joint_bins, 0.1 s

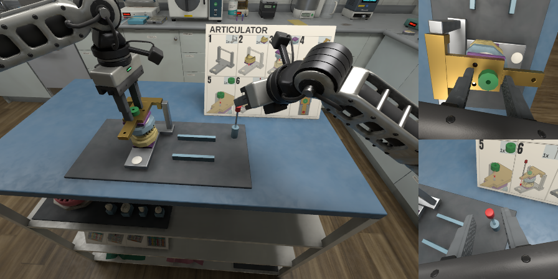R joints 61 33 -55 113 -134 75 34, 526 -47 163, 63 40 -66, 53 -85 0, 38. L joints 92 47 -81 94 -88 101 -49, 474 236 149, 0 1 -100, -100 9 1, 42. Torso joints 423. Base. Camera 121 8 419, 70 7 -71, 10 -100 0

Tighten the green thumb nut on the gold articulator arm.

128 128 128 128 128 128 128 88 128 127 128 127 128 129 167 98 128 128 128 128
